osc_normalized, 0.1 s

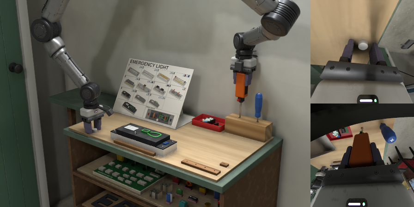R 393 -295 246, 0 0 -100, -9 -100 0, 42. L 52 264 27, 0 0 -100, -100 10 0, 44. Base. Camera -1215 -943 737, 78 53 -33, 56 -83 -1

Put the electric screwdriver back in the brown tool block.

[0.004, -0.002, -0.026, 0.000, 0.000, 0.000, 0.32, 0.000, 0.000, 0.000, 0.000, 0.000, 0.000, 0.07, 0.000, 0.000, 0.000]
